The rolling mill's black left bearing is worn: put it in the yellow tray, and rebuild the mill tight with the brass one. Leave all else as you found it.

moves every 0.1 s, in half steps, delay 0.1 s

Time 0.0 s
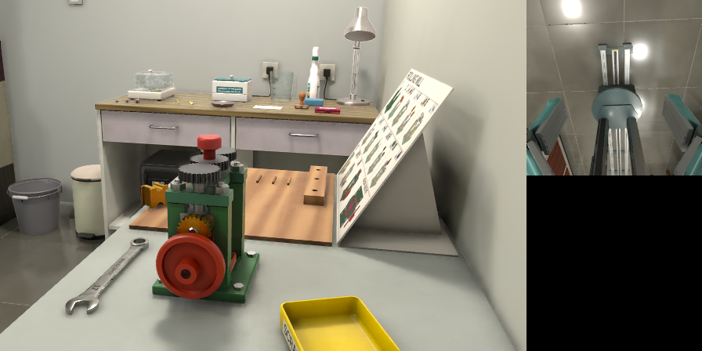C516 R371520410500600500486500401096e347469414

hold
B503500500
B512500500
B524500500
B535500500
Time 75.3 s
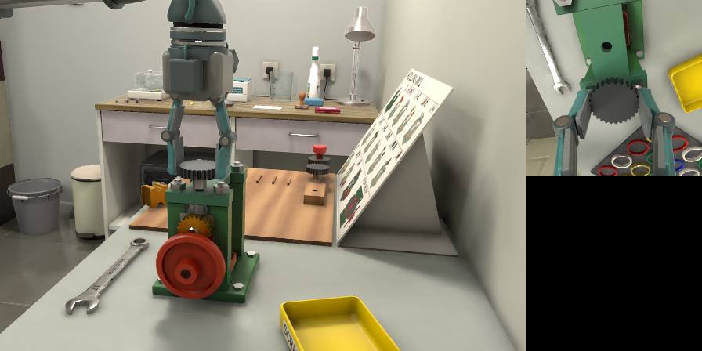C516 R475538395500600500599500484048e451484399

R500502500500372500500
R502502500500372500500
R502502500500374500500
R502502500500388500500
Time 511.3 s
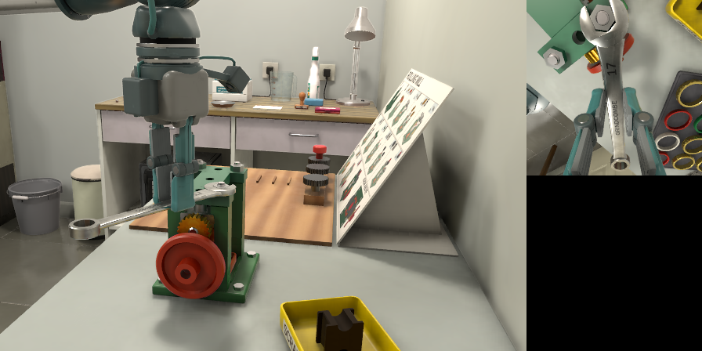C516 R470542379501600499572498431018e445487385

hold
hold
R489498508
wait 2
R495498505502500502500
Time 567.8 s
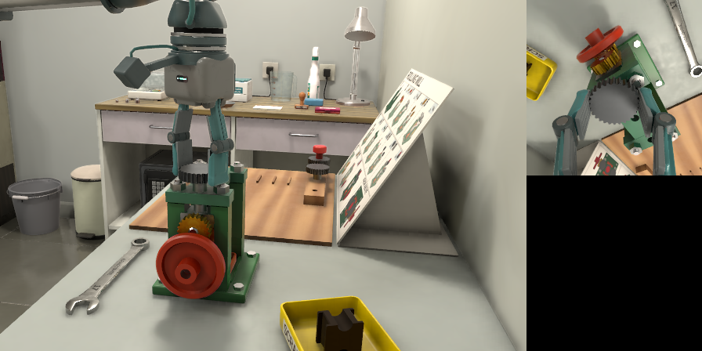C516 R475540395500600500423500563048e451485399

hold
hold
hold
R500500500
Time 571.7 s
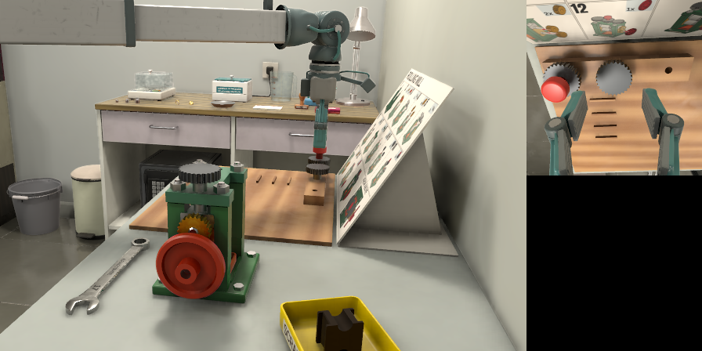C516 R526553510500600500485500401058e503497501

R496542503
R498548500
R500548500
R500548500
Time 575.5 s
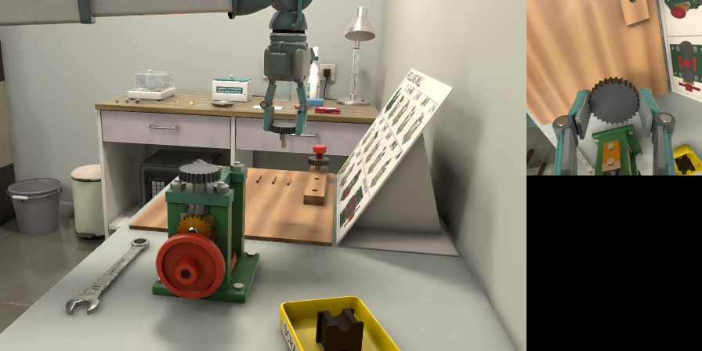C516 R503538467500600500594500467048e479483462

R438468380500384500500
R438468380500384500500
R438468380500386500500
R436468382498386500500
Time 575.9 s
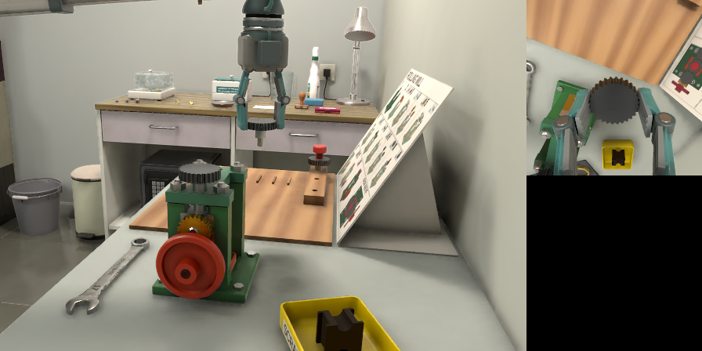C516 R492533447500600500594500535048e468479443

R439470384498388500500
R446488398498402500500
R458508419500422500500
R474526450500452500500
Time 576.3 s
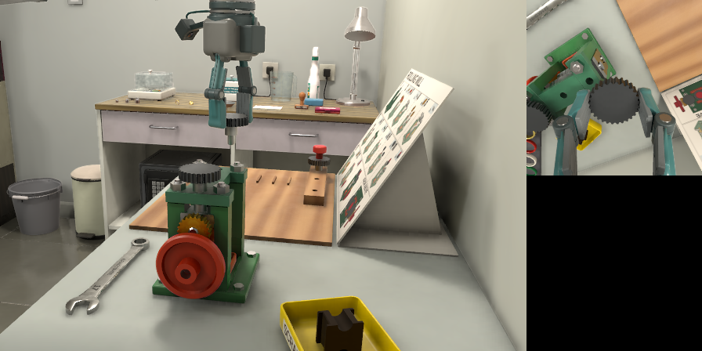C516 R482529426500600500553500585048e457475426

R490534478500476500500
R497526494
R500514500
hold
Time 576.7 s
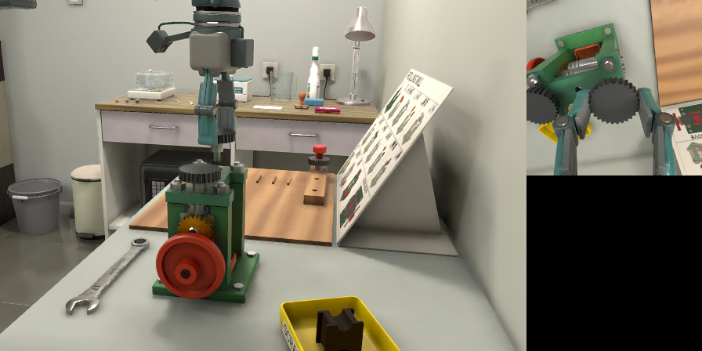C516 R479534420500600500534500594048e454479420

hold
hold
R500502500
R500504498500498500500
R500508498
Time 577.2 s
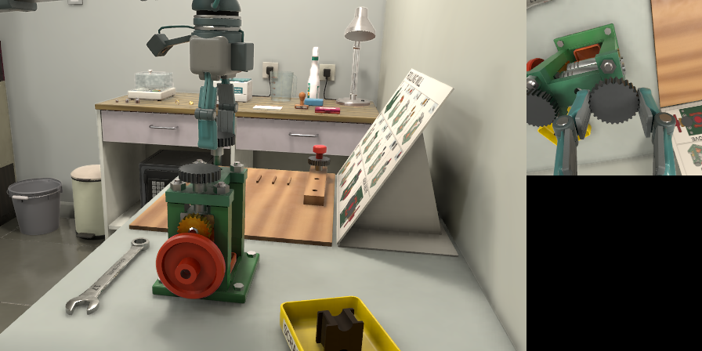C516 R479534420500600500534500594048e454480420

R500508500
R500508500
R500508500
R500510500
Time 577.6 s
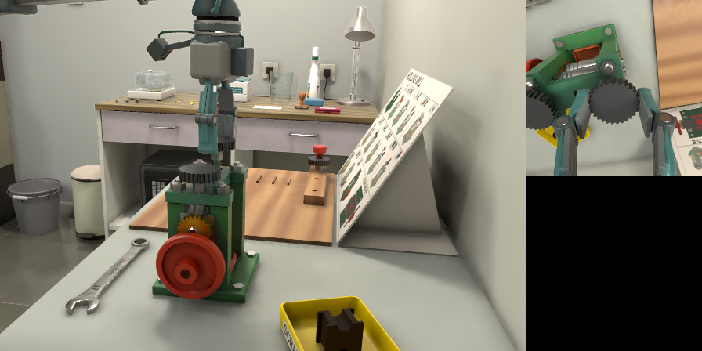C516 R479536420500600500533500594048e454481420

R500512500
R500500500
hold
hold
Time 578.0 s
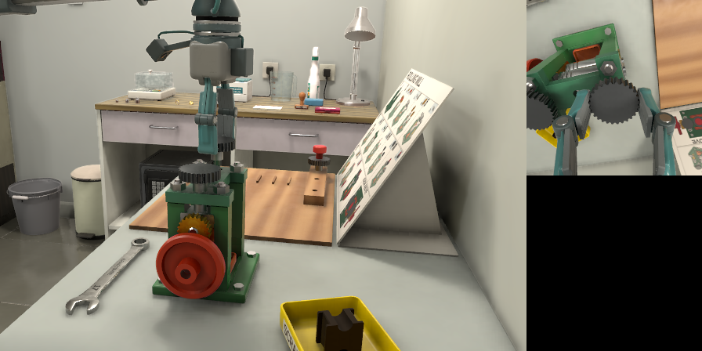C516 R479536420500600500533500594048e454482420

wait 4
R500502500
R502506500
R502508500
R502512500
R502516500
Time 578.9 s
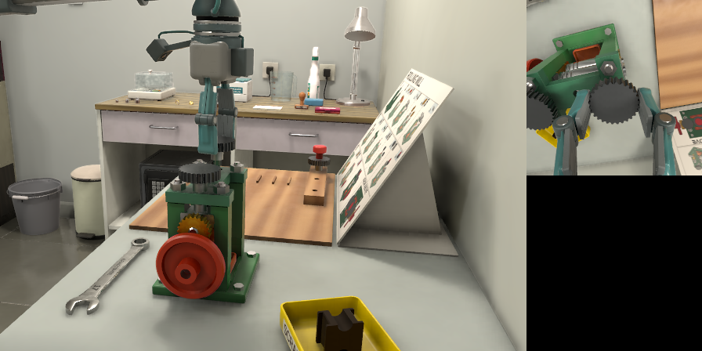C516 R479536420500600500533500594048e454482420

R502520500
R502500500
hold
hold
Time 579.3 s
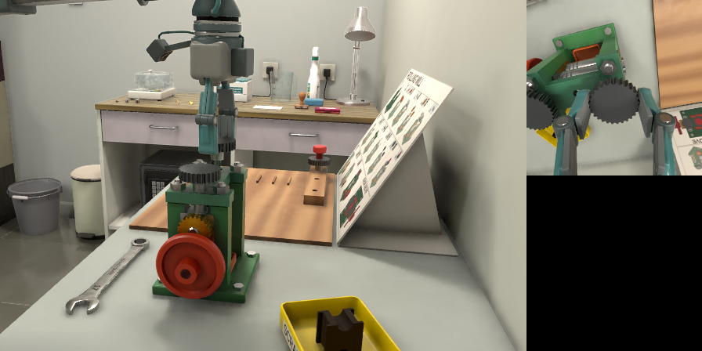C516 R479536420500600500533500594048e454482420

hold
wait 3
R500498500
R500496500
hold
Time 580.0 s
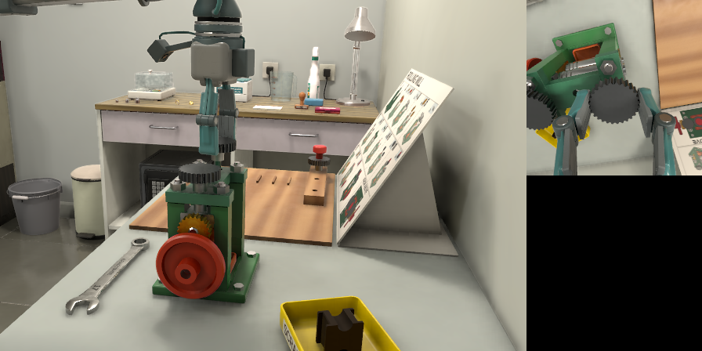C516 R479536420500600500533500594048e454482420

R502498500
R502502500
R500506500
R500508500
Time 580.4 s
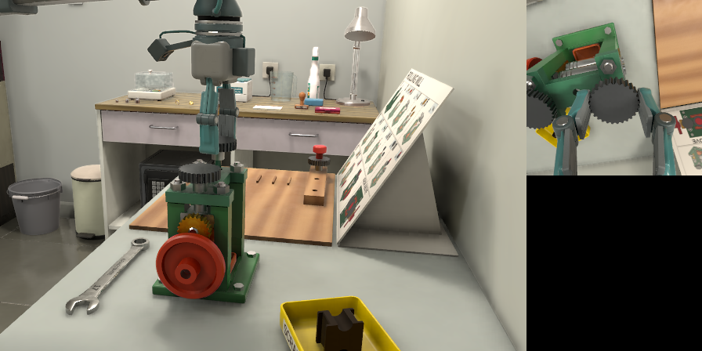C516 R479536420500600500533500594048e454481420

R500508500
R500508500
R500508500
R498508500
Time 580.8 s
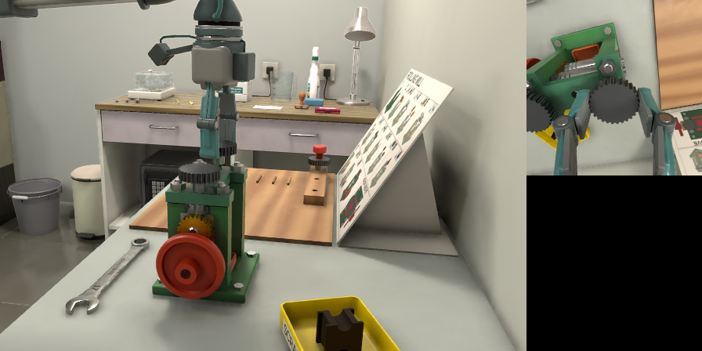C516 R479537420500600500533500594048e454483420

hold
hold
R498502500500540500500
R498502500500580500500
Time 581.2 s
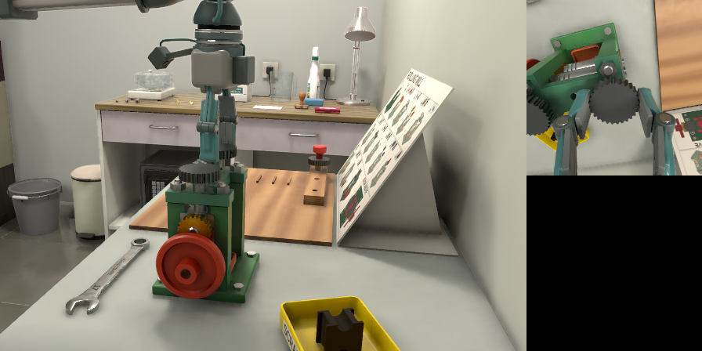C516 R479538420500600500533500594048e454484420

R498502500500612500500
R498502500500626500500
R498502500500630500500
R498502500500632500500
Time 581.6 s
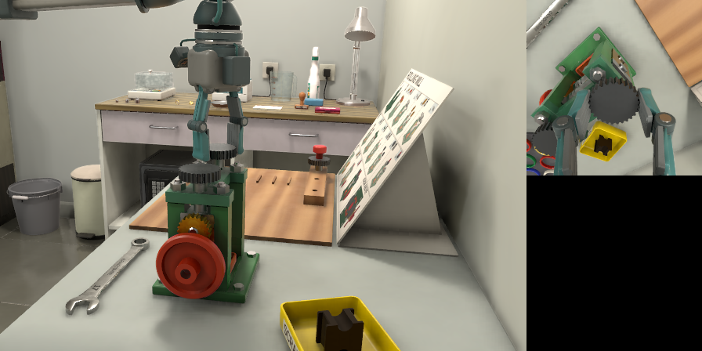C516 R479538420500600500578500563048e454484420

R498502500500632500500
R498502500500632500500
R498502500500632500500
R498502500500632500500
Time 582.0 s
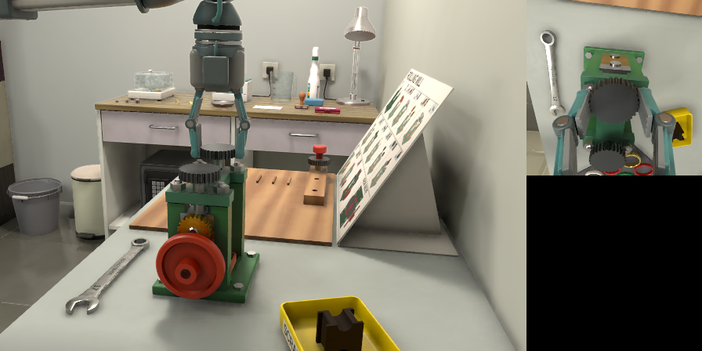C516 R479539420500600500599500489048e454484420

R498502500500632500500
R498502500500632500500
R500502500500634500500
R500502500500634500500
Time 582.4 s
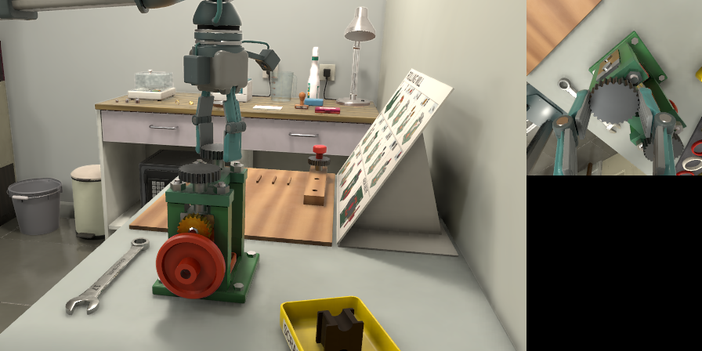C516 R479539420500600500562500422048e454484420

R500502500500632500500
R500502500500632500500
R500502500500632500500
R500502500500632500500
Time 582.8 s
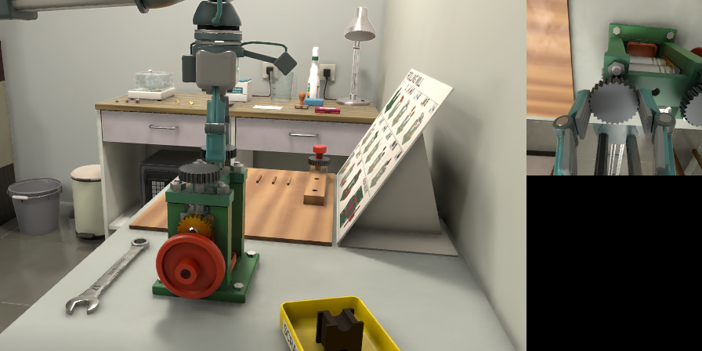C516 R479539420500600500488500401048e454484420

R500502500500632500500
R500502500500632500500
R500502500500632500500
R500500500500632500500
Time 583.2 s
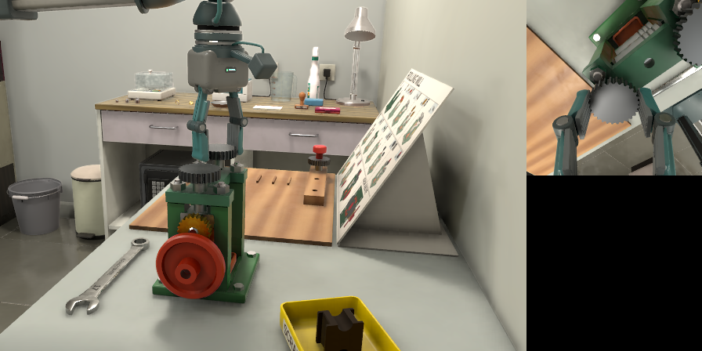C516 R479539420500600500421500439048e454484420

R500500500500632500500
R500500500500632500500
R498500498500632500500
R498500498500632500500
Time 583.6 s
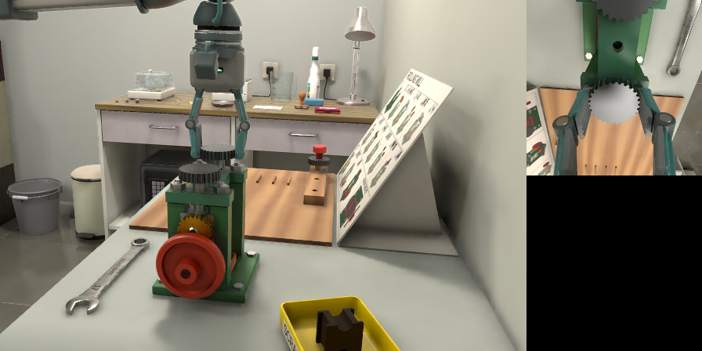C516 R479539420500600500401500513048e454484420

R498500498500634500500
R498500500500630500500
R498500500500618500500
R498502500500598500510
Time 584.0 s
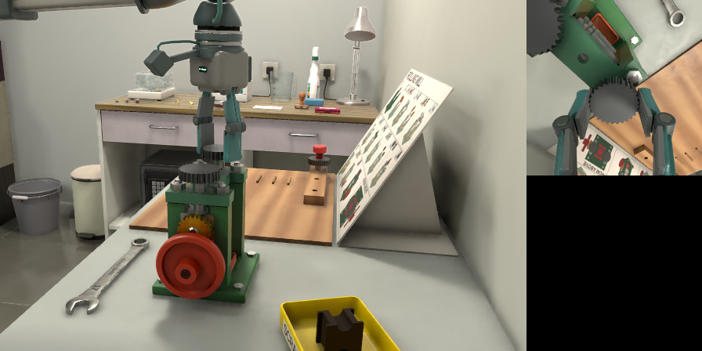C516 R479539420500600500439500580048e454484420

R498502500500562500509
R498502500500530500500
hold
R500500500500502500500
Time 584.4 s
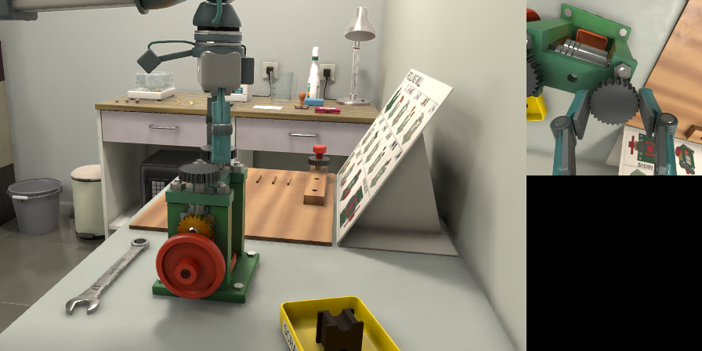C516 R479539420500600500479500598056e454484420

hold
R500498500500494500500
R500498500500460500500
R500500500500420500500
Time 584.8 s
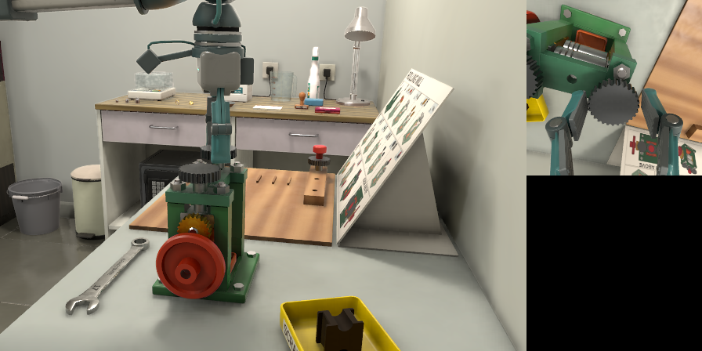C516 R479539420500600500478500598057e454484420

R500500500500388500500
R500500500500374500500
R500500500500368500500
R500500500500366500500
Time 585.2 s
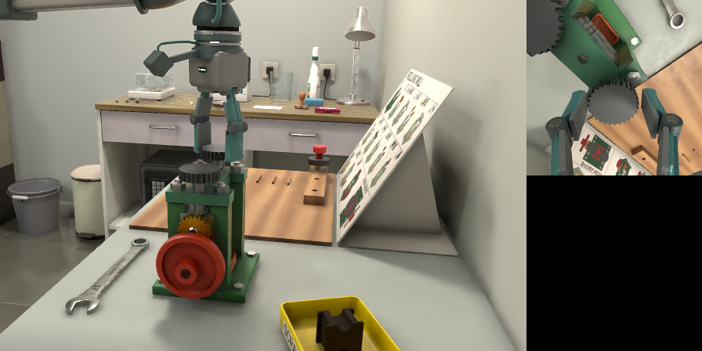C516 R479539420500600500424500565057e454484420

R500500500500366500500
R500500500500366500500
R500500500500366500500
R500500500500364500500
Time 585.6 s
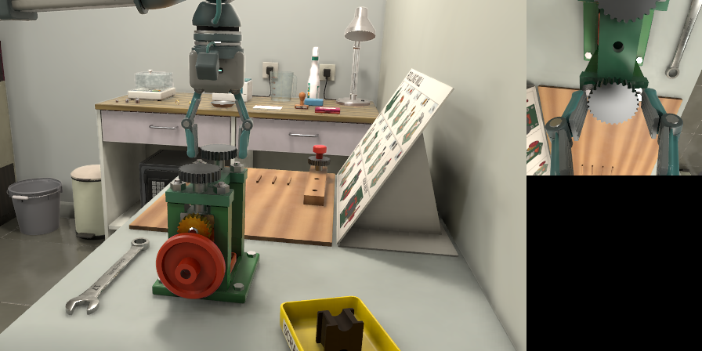C516 R479539420500600500400500490057e454484420

R500500500500364500500
R500500500500364500500
R500500500500366500500
R500500500500366500500
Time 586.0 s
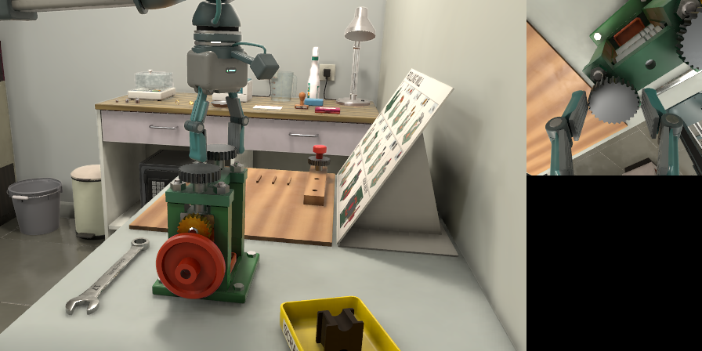C516 R479539420500600500439500421057e454484420

R500500500500366500500
R500500500500366500500
R500500500500366500500
R500500500500366500500
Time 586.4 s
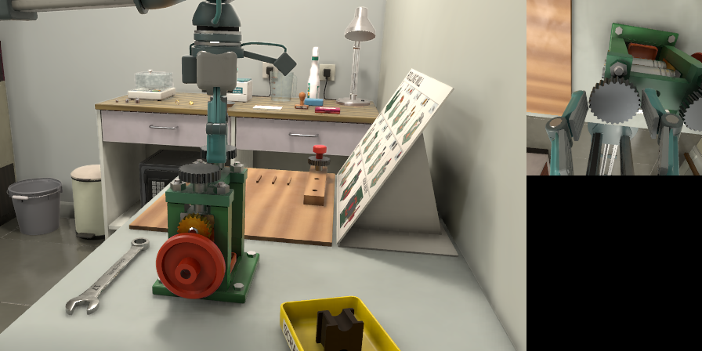C516 R479539420500600500514500401057e454484420

R500500500500366500500
R500500500500364500500
R500500500500364500500
R500500500500364500500
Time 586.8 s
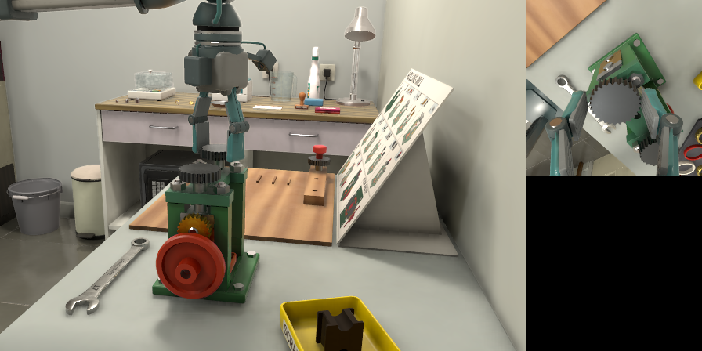C516 R479539420500600500581500442057e454484420

R500500500500366500500
R500500500500366500500
R500500500500366500500
R500500500500366500500
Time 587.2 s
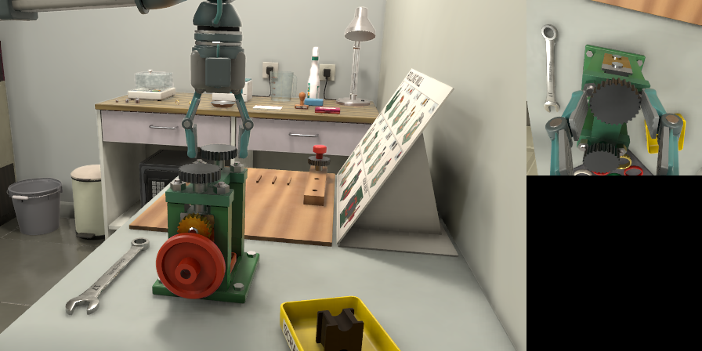C516 R479539420500600500598500518057e454484420

R500500500500366500500
R500500500500368500500
R500500500500380500500
R500500500500400500500
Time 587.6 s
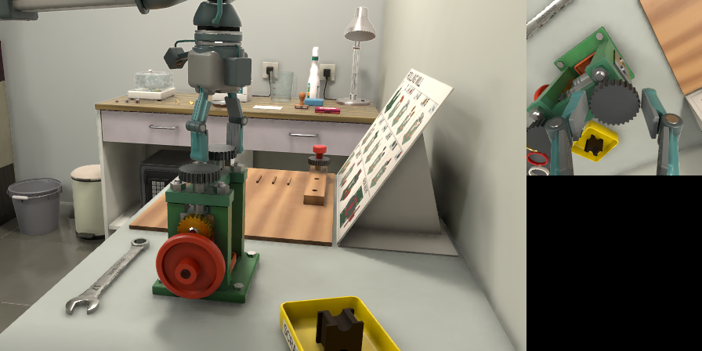C516 R479539420500600500556500583057e454484420

R500500500500436500500
hold
hold
R500500500500498500460
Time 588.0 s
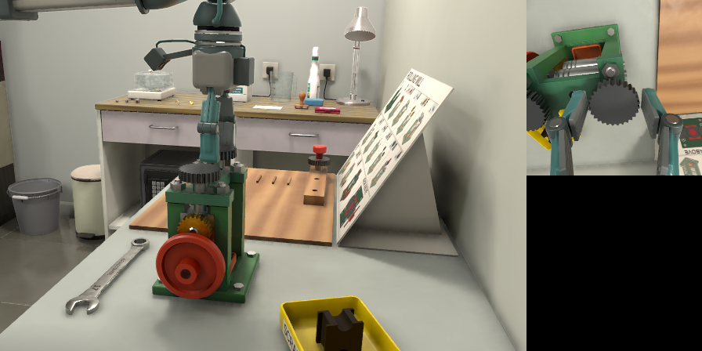C516 R479539420500600500522501597057e454484420

R500500500500500500460
R500500500500500500460
hold
R500500500500500500460
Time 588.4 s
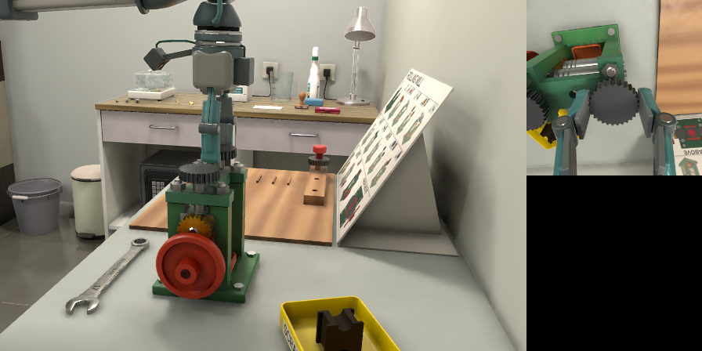C516 R479539420500600499522501598048e454484420

R500500500502500500490
R500500500502500500490
R500500500500500500490
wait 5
R500500500502540500500
R500500500502582500500
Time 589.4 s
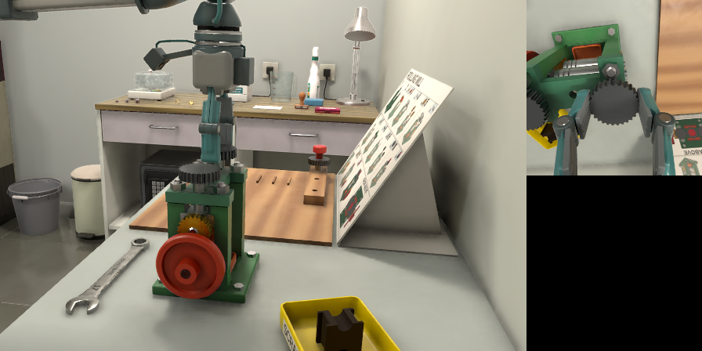C516 R479539420500600499522501598048e454484420

R500500500500616500500
R500500500500628498500
R500500498500632498500
R500500498500634498500
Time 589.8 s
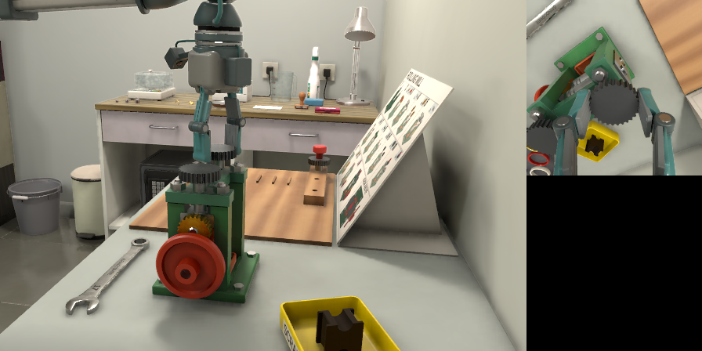C516 R479539420499600500571501570048e454484420

R500500498500634498500
R500500498500634498500
R500500498500636498500
R500500498500636498500
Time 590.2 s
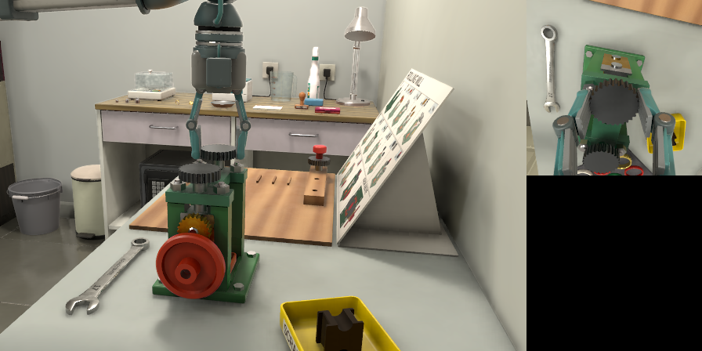C516 R479539420499600500600501498048e454484420

R498500498500636498500
R498500498500634498500
R498500498498634500500
R498500498498634500500
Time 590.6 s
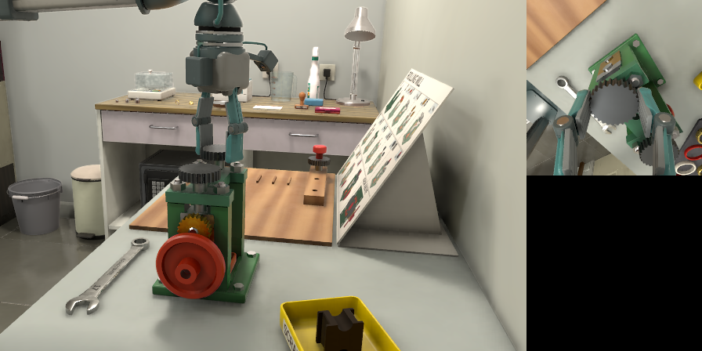C516 R479539420500600500567501426048e454484420

R498500498498634500500
R498500498498636500500
R498500498498636500500
R496500501498636500500
